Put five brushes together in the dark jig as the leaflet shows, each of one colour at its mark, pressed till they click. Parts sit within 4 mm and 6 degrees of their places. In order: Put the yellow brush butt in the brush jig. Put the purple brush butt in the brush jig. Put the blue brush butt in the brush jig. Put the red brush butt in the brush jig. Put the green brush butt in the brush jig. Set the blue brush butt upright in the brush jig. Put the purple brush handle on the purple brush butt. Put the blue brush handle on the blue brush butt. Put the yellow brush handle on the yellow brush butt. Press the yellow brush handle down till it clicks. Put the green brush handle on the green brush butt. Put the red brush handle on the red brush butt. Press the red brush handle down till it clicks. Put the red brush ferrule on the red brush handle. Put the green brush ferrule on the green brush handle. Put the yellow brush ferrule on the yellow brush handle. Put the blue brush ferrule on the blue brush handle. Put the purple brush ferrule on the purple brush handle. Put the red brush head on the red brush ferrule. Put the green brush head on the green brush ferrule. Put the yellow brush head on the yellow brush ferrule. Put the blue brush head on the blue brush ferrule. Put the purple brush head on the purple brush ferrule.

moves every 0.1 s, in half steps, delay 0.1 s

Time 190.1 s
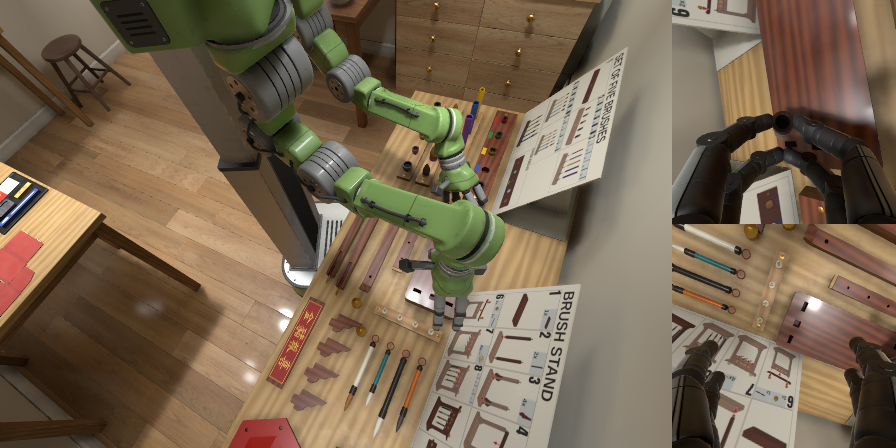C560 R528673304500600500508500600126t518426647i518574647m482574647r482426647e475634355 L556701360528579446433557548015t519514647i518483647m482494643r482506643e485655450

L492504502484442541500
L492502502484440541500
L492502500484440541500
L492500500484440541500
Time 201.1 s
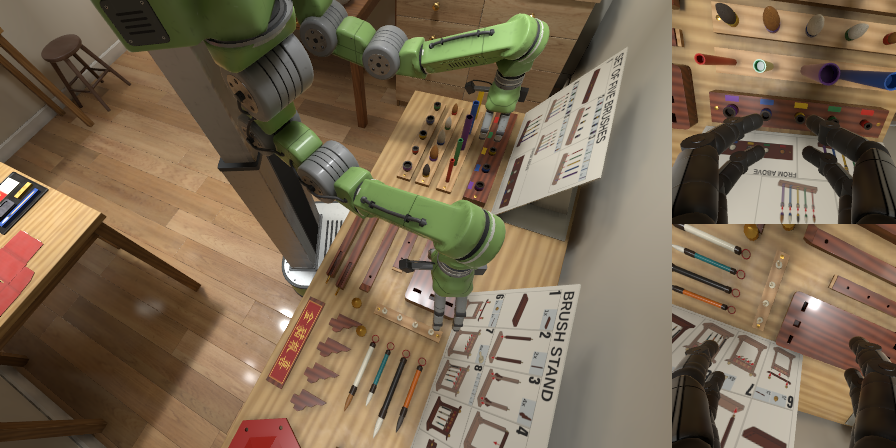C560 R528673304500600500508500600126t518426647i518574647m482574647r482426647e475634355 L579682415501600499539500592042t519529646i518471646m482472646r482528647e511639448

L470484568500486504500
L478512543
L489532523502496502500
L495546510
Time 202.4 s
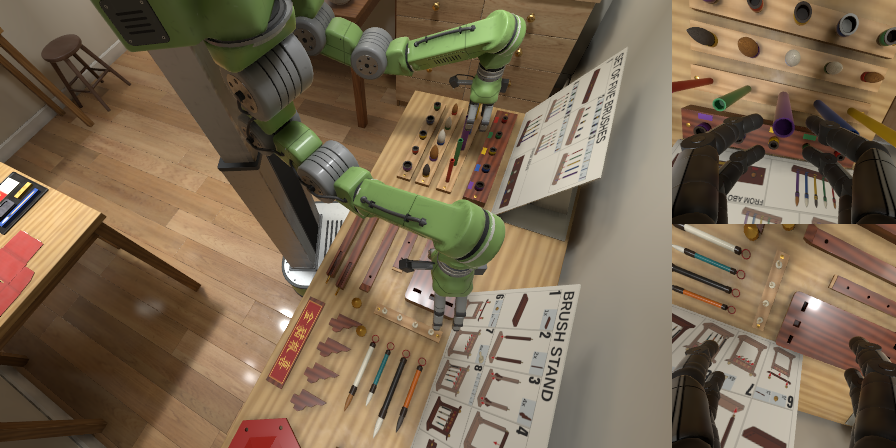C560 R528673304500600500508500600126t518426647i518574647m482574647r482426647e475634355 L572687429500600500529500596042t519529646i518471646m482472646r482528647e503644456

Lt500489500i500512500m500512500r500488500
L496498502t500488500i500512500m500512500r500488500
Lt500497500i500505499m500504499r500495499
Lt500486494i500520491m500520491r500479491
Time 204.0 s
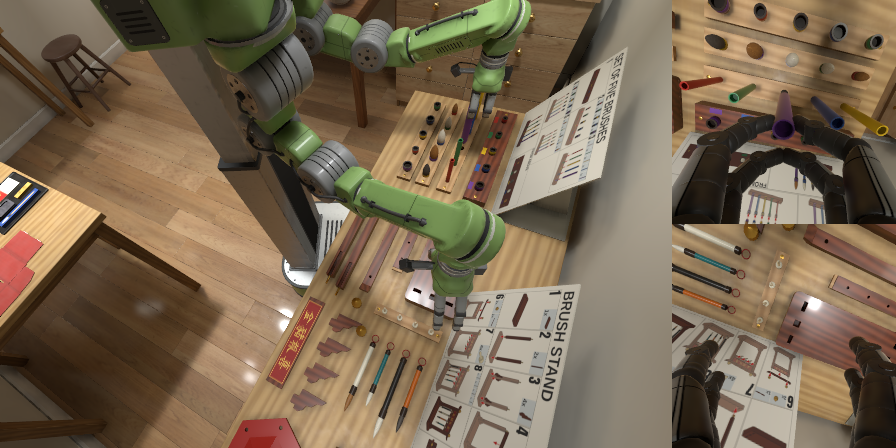C560 R528673304500600500508500600126t518426647i518574647m482574647r482426647e475634355 L572678429500600500529500596013t519513645i518485645m482495642r482504642e503638456

L504484436500508502500
L507488413500512500500
Re502502500 L508492397500516500500e527464448
L506492395498516500500
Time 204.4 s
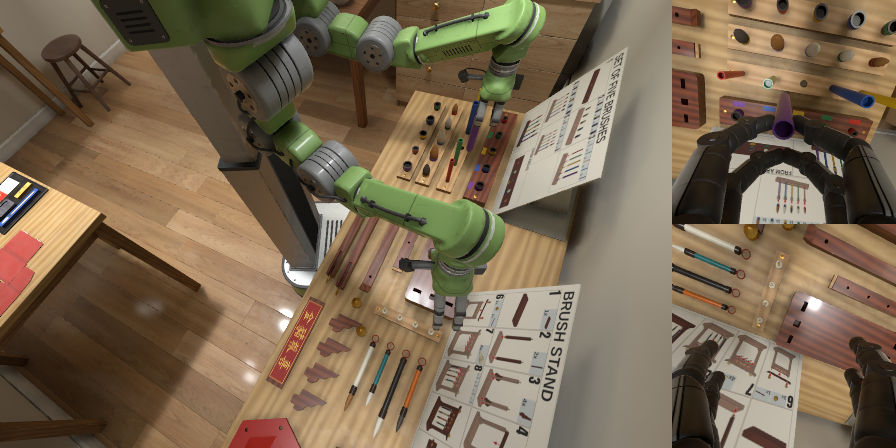C560 R528673304500600500508500600126t518426647i518574647m482574647r482426647e475634355 L574674414500600501535500594013t519513645i518485645m482495642r482504642e507633450

L506494399498516498500
L505496406498514498500
L504496426498510498500
L503496446498506498500
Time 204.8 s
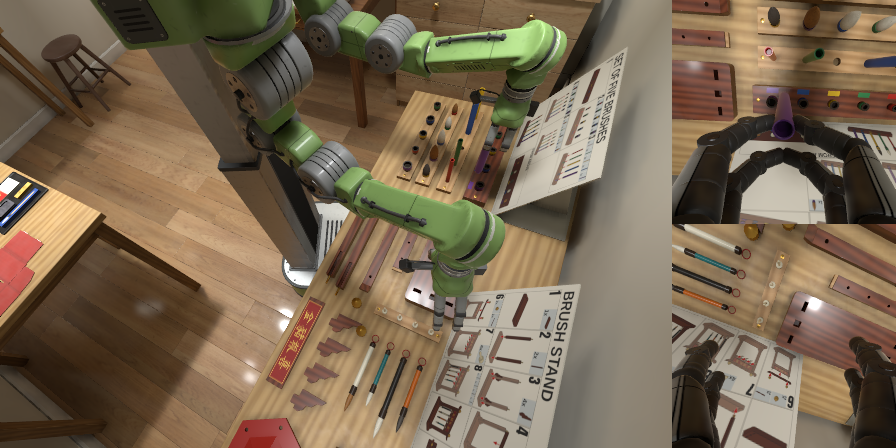C560 R528673304500600500508500600126t518426647i518574647m482574647r482426647e475634355 L575673393499600501545500589013t519513645i518485645m482495642r482504642e513626438

L500498472498504498500
L500498492
hold
hold
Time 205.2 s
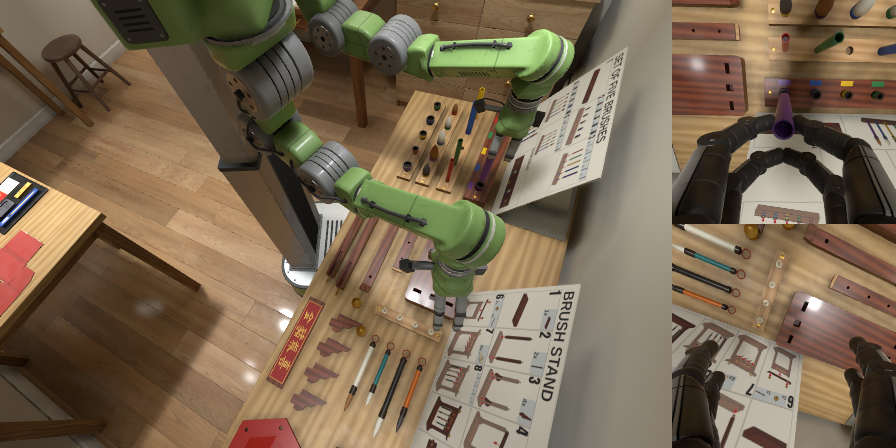C560 R528673304500600500508500600126t518426647i518574647m482574647r482426647e475634355 L576673388500600500547500588013t519513645i518485645m482495642r482504642e515624433

L498512504498500500500
L498524504
L498524504498500500500
L498516502
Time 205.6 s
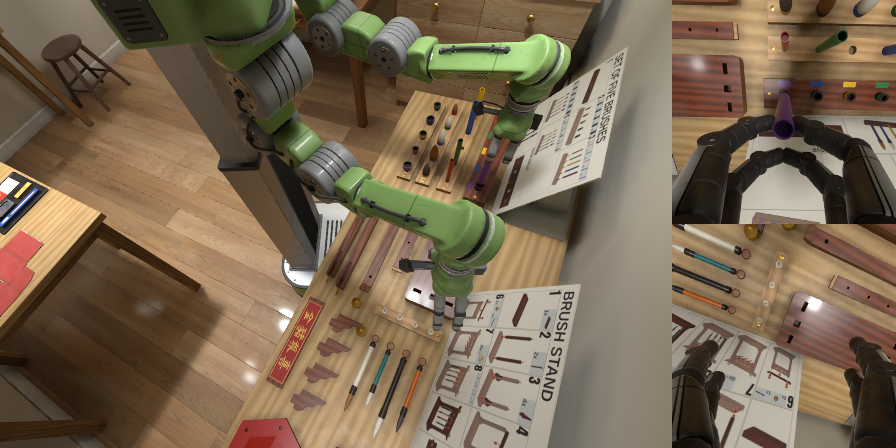C560 R528673304500600500508500600126t518426647i518574647m482574647r482426647e475634355 L576676388500600500547501588013t519513645i518485645m482495642r482504642e515626434

L498512502
L498510502
L498504502
hold
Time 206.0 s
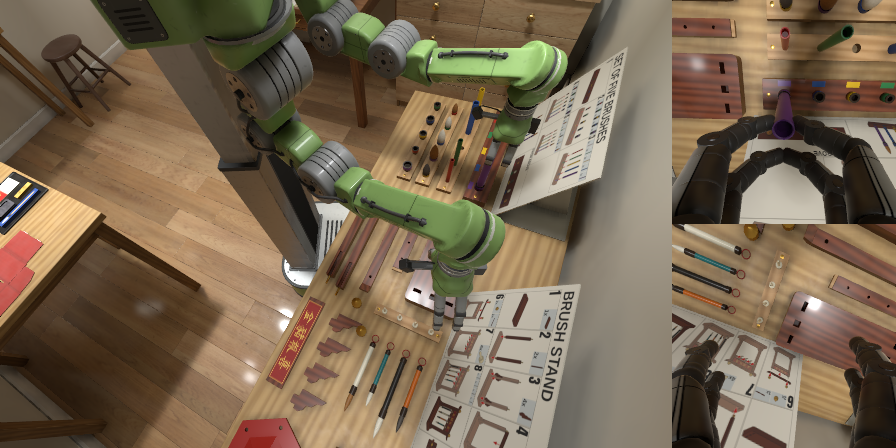C560 R528673304500600500508500600126t518426647i518574647m482574647r482426647e475634355 L576679388500600499547501588013t519513645i518485645m482495642r482504642e515627434

hold
L498500502
hold
L498500502
L498500502
L498502502
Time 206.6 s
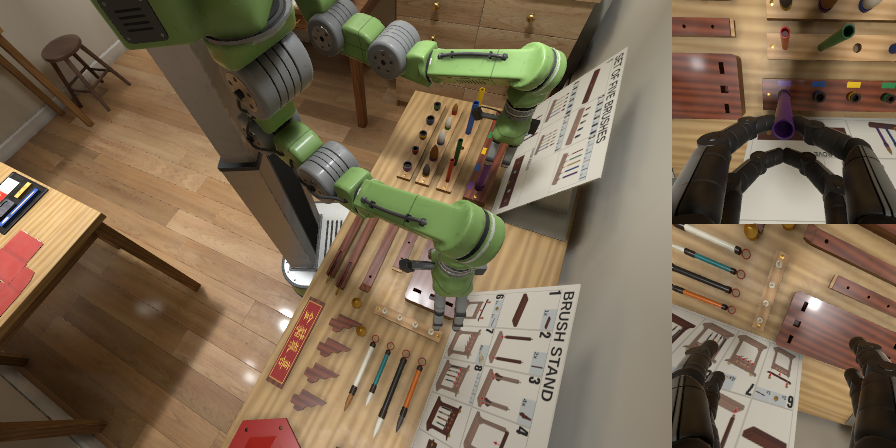C560 R528673304500600500508500600126t518426647i518574647m482574647r482426647e475634355 L576679388500600499547501588013t519513645i518485645m482495642r482504642e514628434

L498502502
L496508502
L496514504
L494518504
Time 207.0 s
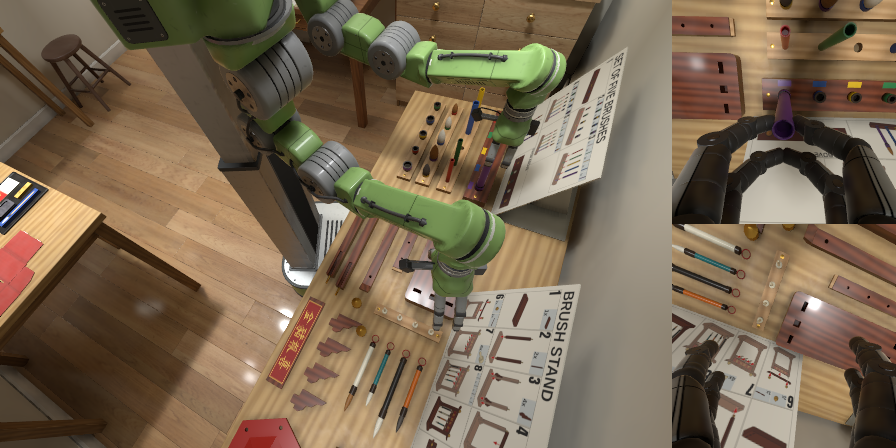C560 R528673304500600500508500600126t518426647i518574647m482574647r482426647e475634355 L576680388500600499547501588013t519513645i518485645m482495642r482504642e514628434

L494522504
L496522504
hold
L498510504
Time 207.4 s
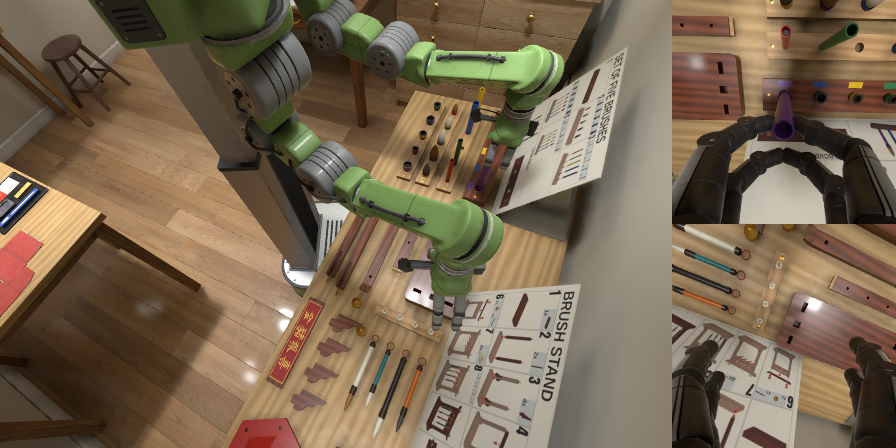C560 R528673304500600500508500600126t518426647i518574647m482574647r482426647e475634355 L576680388500600499547501588012t519513645i518485645m482495642r482504642e515628434

L496500504
L496500502
L496500502
hold
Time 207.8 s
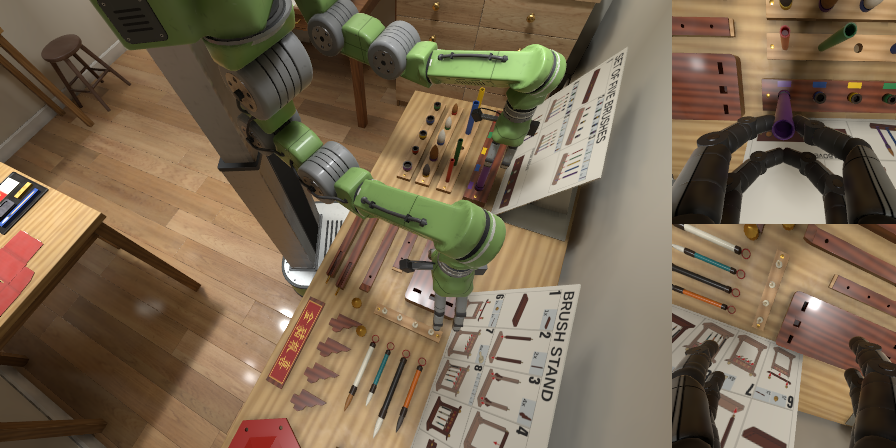C560 R528673304500600500508500600126t518426647i518574647m482574647r482426647e475634355 L576680388499600499547501588012t519513645i518485645m482495642r482504642e515628434

hold
Lt500483492i500526488m500519489r500481489
L498498502t500499500i500501500m500501500r500499500
Lt500501500i500499500m500499500r500501500
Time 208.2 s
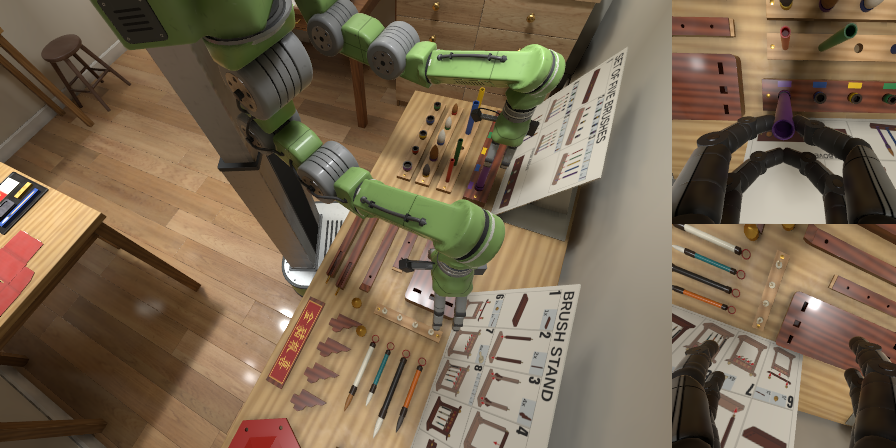C560 R528673304500600500508500600126t518426647i518574647m482574647r482426647e475634355 L576680388500600499547501588013t519514645i518485645m482495642r482504642e514628434

Lt500501500i500499500m500499500r500501500
Lt500502499i500499499m500499499r500501499
Lt500502500i500499500m500498500r500502500
L498498502502500498500t500510500i500491500m500487502r500514502
L498494502t500512501i500489501m500484503r500517503
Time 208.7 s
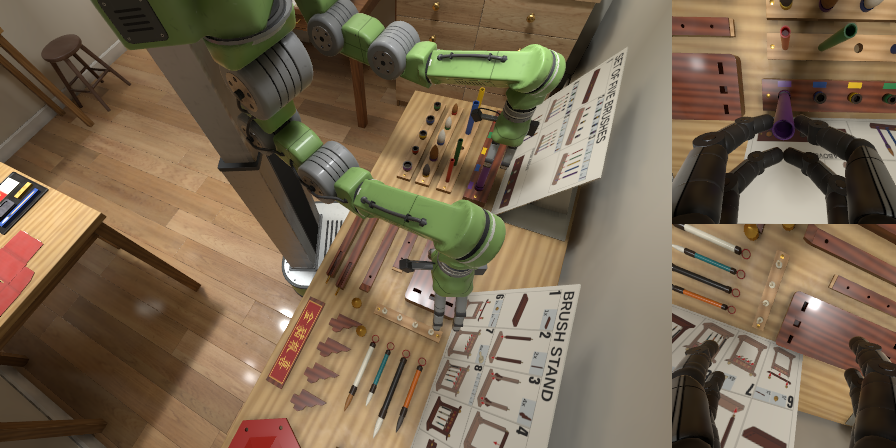C560 R528673304500600500508500600126t518426647i518574647m482574647r482426647e475634355 L576680388500600499547501588019t519517645i518482645m482492642r482507643e514628434

L498472502t500509501i500492501m500484503r500516503
L498450502t500503501r500510502
L500444508m500494501r500506501
L499456522500498500500m500497501
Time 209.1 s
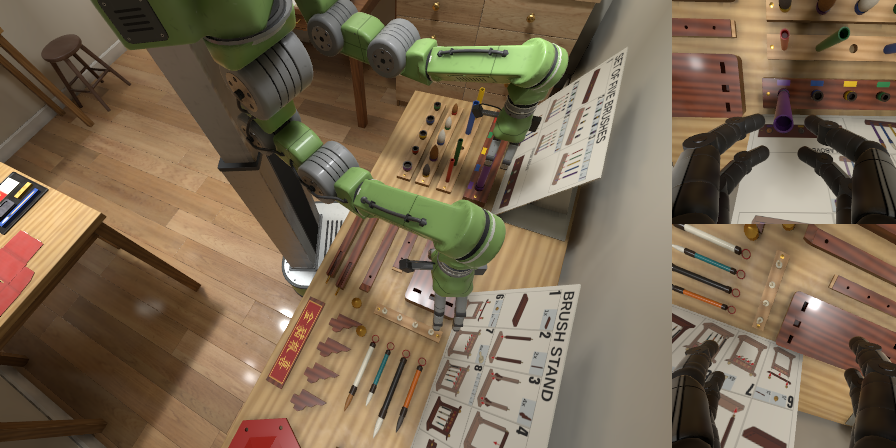C560 R528673304500600500508500600126t518426647i518574647m482574647r482426647e475634355 L576675388501600500547500588039t519528646i518473646m482476645r482524646e514626434

L501478550500496500500
L502498576500494500500
L505508598500490502500e493530548
L506512610500488502500e491532553
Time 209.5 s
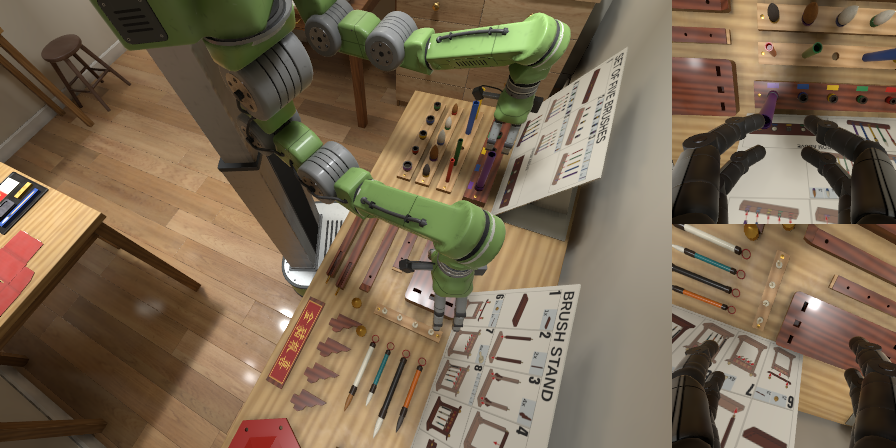C560 R528673304500600500508500600126t518426647i518574647m482574647r482426647e475634355 L576670395501600500545500589038t519527647i518473647m482473646r482527646e513625439

L508516614502488500500e489528555
L508518614502486500500
L506520614502486502500
L504522612500488502500
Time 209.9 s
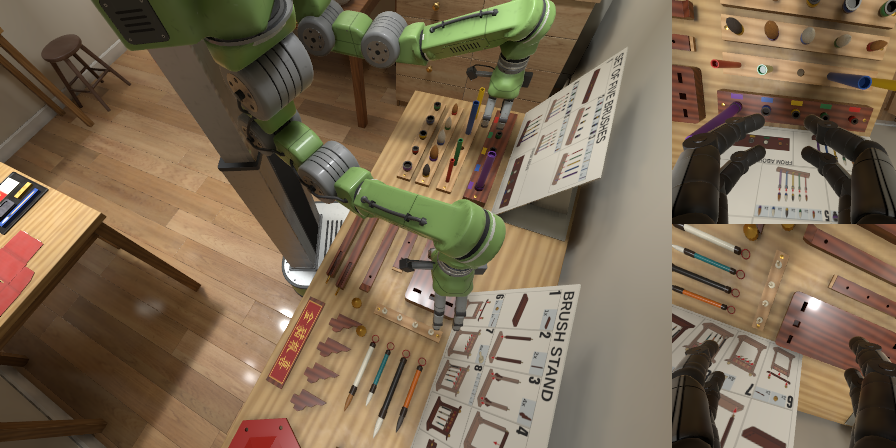C560 R528673304500600500508500600126t518426647i518574647m482574647r482426647e475634355 L578673420501600500537500593038t519527647i518473647m482473646r482527646e510631450

L506522602500490500500
L505524586502492500500
L503532560
L500542532502498500500
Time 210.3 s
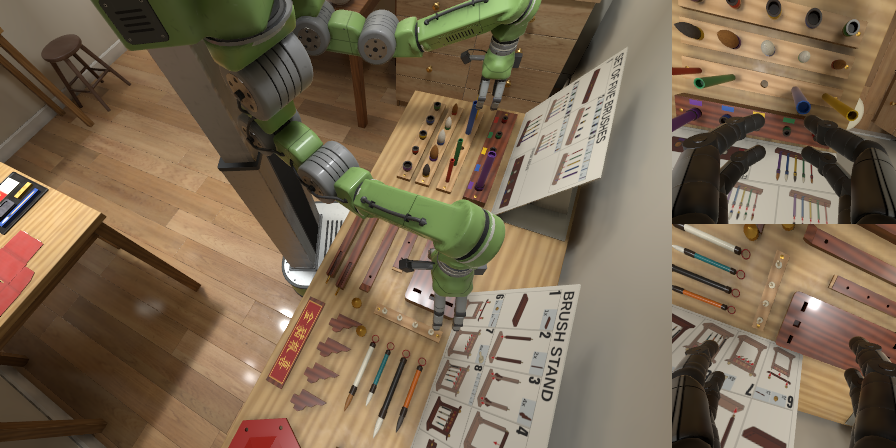C560 R528673304500600500508500600126t518426647i518574647m482574647r482426647e475634355 L580678440500600499530500596038t519527647i518473647m482473646r482527646e507635460

L499548514
L498548504
L498530500
L498510500
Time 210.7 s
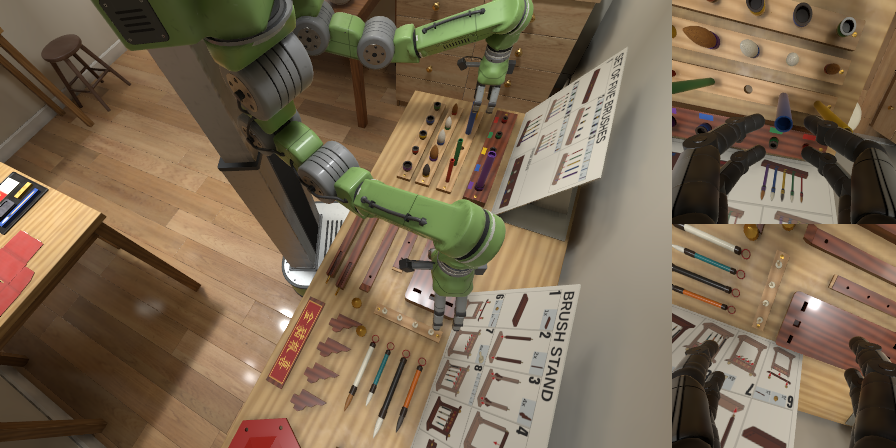C560 R528673304500600500508500600126t518426647i518574647m482574647r482426647e475634355 L580687445500600500529500596038t519527647i518473647m482473646r482527646e506641461

hold
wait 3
L498500500
hold
L498498500
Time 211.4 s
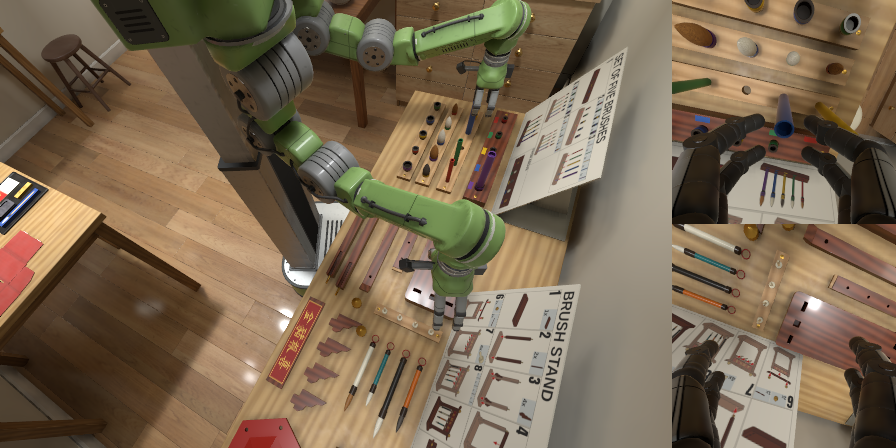C560 R528673304500600500508500600126t518426647i518574647m482574647r482426647e475634355 L580689444500600500529499596038t519527647i518473647m482473646r482527646e506641461

L498498500
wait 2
Lt500495500i500505500m500505500r500495500
L500500502t500489500i500511500m500511500r500490500
Lt500488500i500512500m500511500r500489500
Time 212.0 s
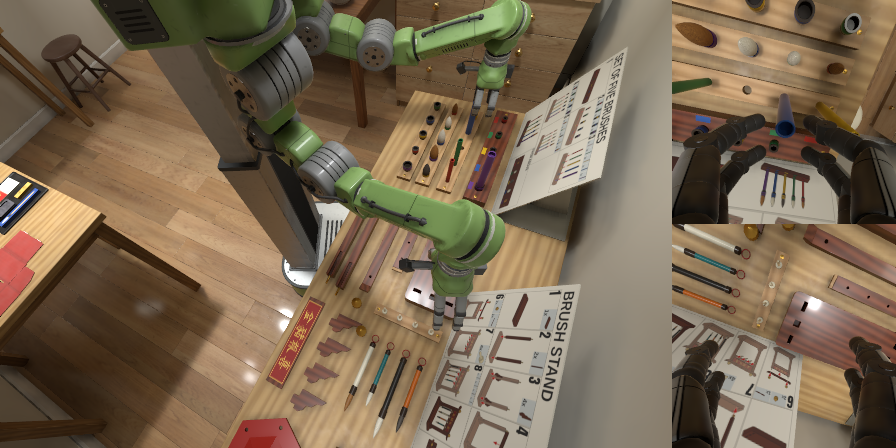C560 R528673304500600500508500600126t518426647i518574647m482574647r482426647e475634355 L580689444500600500529499596034t519525647i518475647m482475646r482525646e506641461

L498500502t500488500i500512500m500512500r500489500
Lt500496498i500506498m500506498r500495498
Lt500485493i500522490m500522490r500479491
Lt500474485i500538476m500535478r500465478
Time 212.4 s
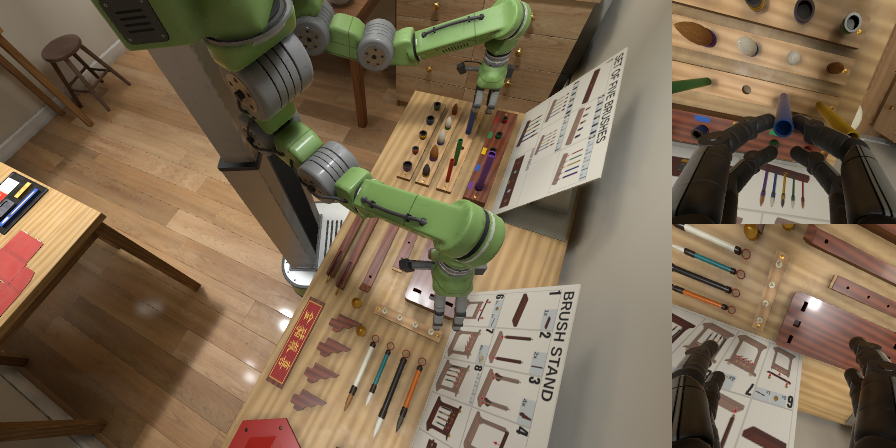C560 R528673304500600500508500600126t518426647i518574647m482574647r482426647e475634355 L580689444500600500529499596015t519514647i518484647m482486646r482515646e506641461

Lt500467479i500545467m500540470r500460470
L498498500i500544468m500533475r500466475
Lt500467479i500545467m500533475r500466475
Lt500468480
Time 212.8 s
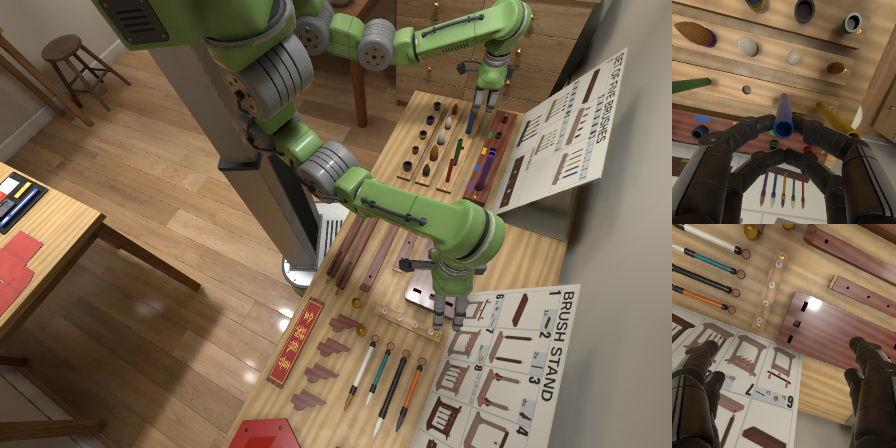C560 R528673304500600500508500600126t518426647i518574647m482574647r482426647e475634355 L580689444500600500529499596011t519512645i518486645m482496641r482505641e506641461

L498496502
L498484502
L498468502
L498450502
L498442498
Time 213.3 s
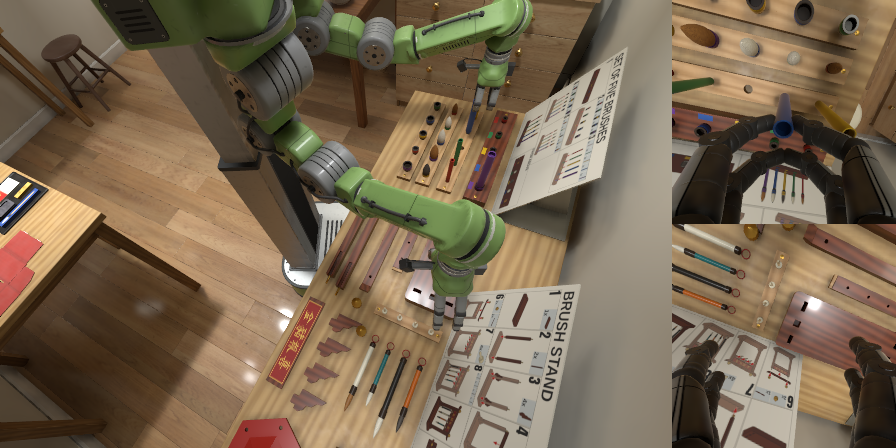C560 R528673304500600500508500600126t518426647i518574647m482574647r482426647e475634355 L580686444501600500529499596011t519512645i518486645m482496641r482505641e506640461

L499454482
L502470462500504502500
L506482436500508502500
L507486413498512500500
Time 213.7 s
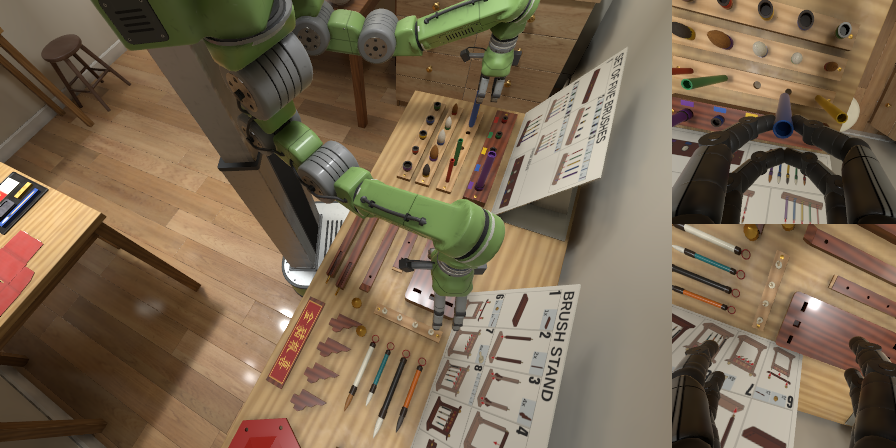C560 R528673304500600500508500600126t518426647i518574647m482574647r482426647e475634355 L580677440500600500530499596011t519512645i518486645m482496641r482505641e508634459

L506492399498516500500e525488453
Re502500498 L506494395500518500500e529490448
L506494399500516500500
L507492405498514498500
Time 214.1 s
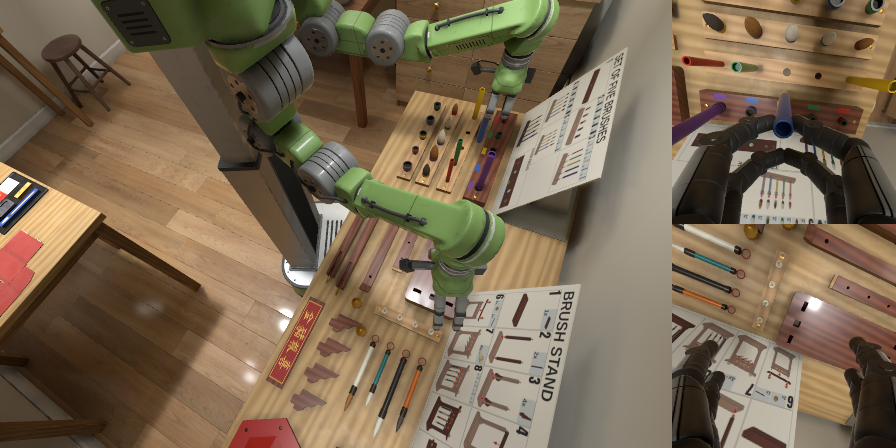C560 R528673304500600500508500600126t518426647i518574647m482574647r482426647e475634355 L582676423499600500538500593011t519512645i518486645m482496641r482505641e514631450

L504496426498510498500
L501498448498506498500
L501498474
hold
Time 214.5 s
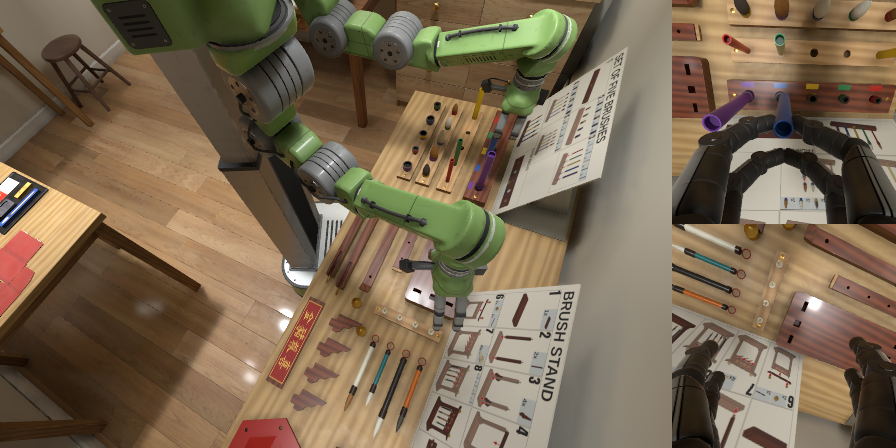C560 R528673304500600500508500600126t518426647i518574647m482574647r482426647e475634355 L584675404499600501546500589011t519512645i518486645m482496641r482505641e518627441

L498498502
hold
hold
hold
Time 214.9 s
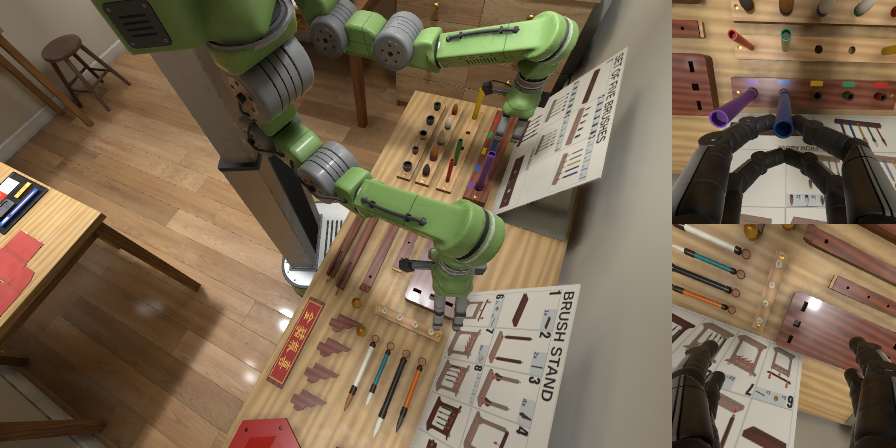C560 R528673304500600500508500600126t518426647i518574647m482574647r482426647e475634355 L584675403500600500546500589011t519512645i518486645m482496641r482505641e518627441

L498514502498500500500
L498526502
L498526502498500500500
L500516502
L498512502
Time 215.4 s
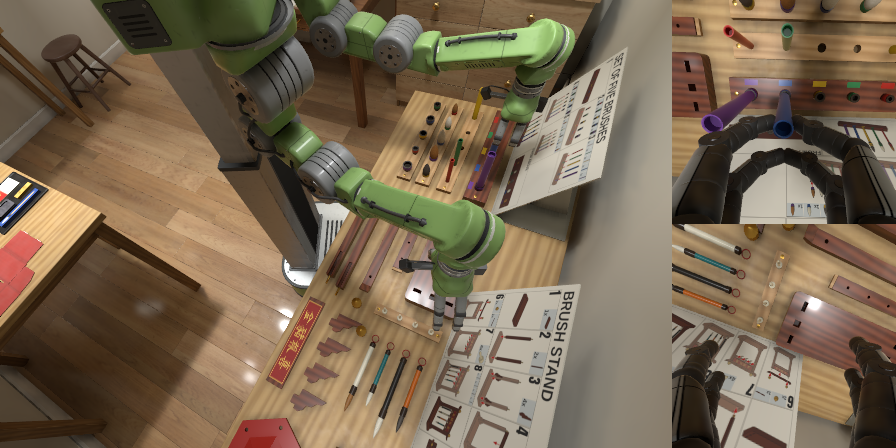C560 R528673304500600500508500600126t518426647i518574647m482574647r482426647e475634355 L584679403500600499546501589011t519512645i518486645m482496641r482505641e518629441

L498510502
hold
hold
hold
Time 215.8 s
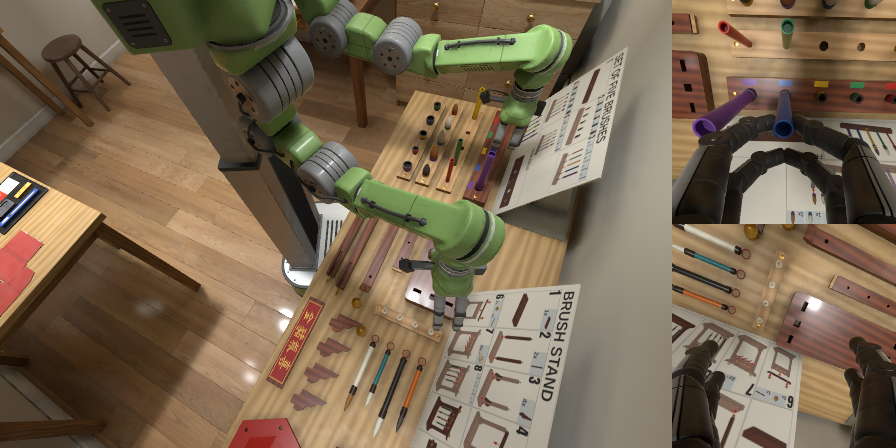C560 R528673304500600500508500600126t518426647i518574647m482574647r482426647e475634355 L584681403500600499546501589011t519512645i518486645m482496641r482505641e517630441

hold
hold
L496498504
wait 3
L498500502
L498502500
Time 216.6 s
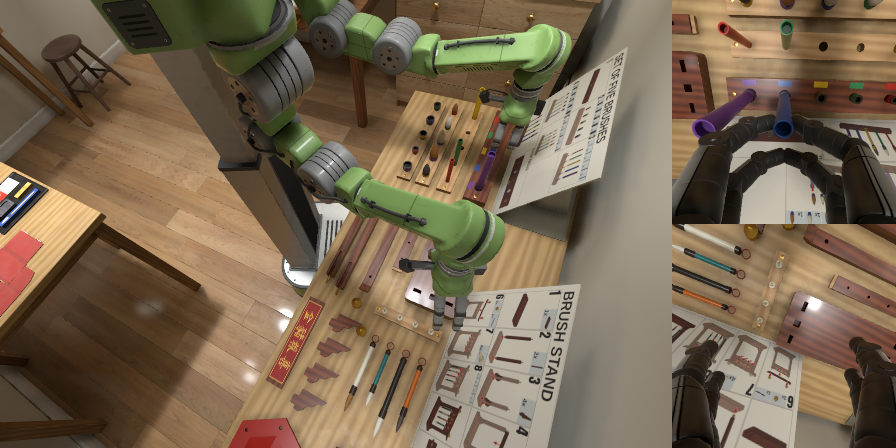C560 R528673304500600500508500600126t518426647i518574647m482574647r482426647e475634355 L584681403500600499546501589011t519512645i518486645m482496641r482505641e517631441

L498502500
L498502502
L498502504
L498502504
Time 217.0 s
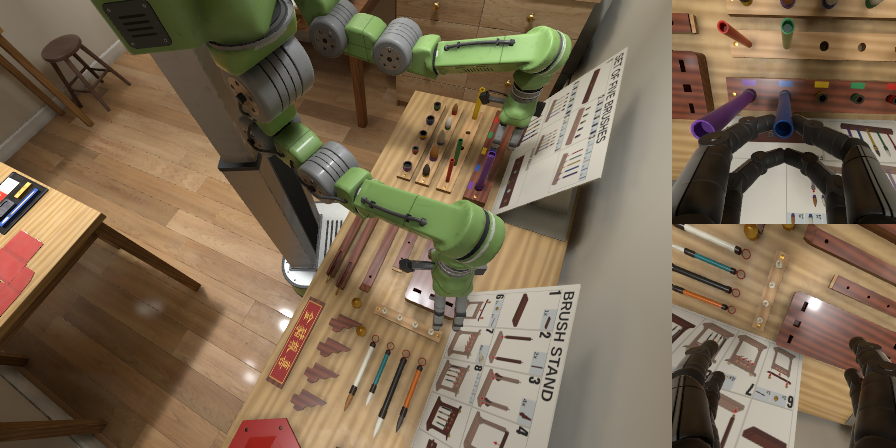C560 R528673304500600500508500600126t518426647i518574647m482574647r482426647e475634355 L584682403500600499546501589011t519512645i518486645m482496641r482505641e517631441

L496508502
L496514502
L494518504
L496522504t499469481i501546467
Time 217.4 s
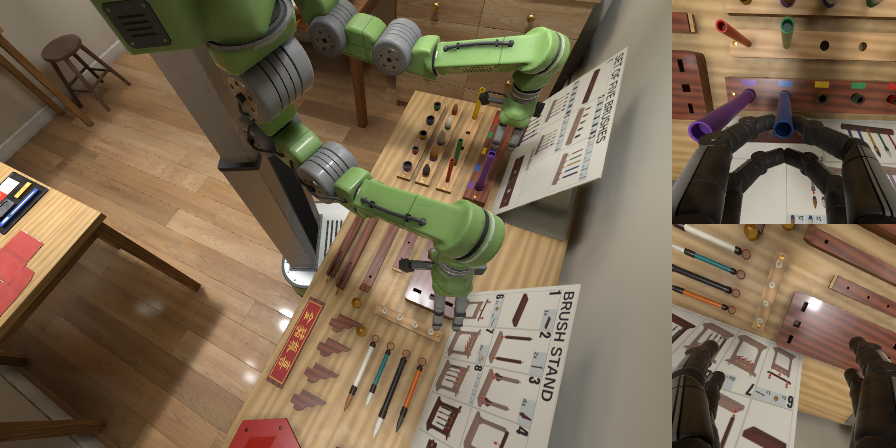C560 R528673304500600500508500600126t518426647i518574647m482574647r482426647e475634355 L584682403500600499546501589010t519512645i518486645m482496641r482505641e517631441

L496522504
hold
L496510504
L496502504
